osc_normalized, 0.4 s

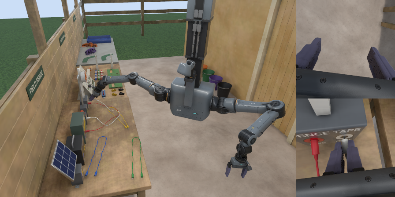R 0 -1004 69, 21 -59 -78, -80 -56 21, 12. L 393 405 24, 14 -6 -99, 37 -92 11, 94. Base. Camera 1463 250 1127, -80 -34 -50, -39 92 0

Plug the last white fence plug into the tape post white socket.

[0.049, -0.051, 0.012, -0.016, -0.010, 0.015, 1.00, 0.000, 0.000, 0.000, 0.000, 0.000, 0.000, -1.00, 0.000, 0.000, 0.000]
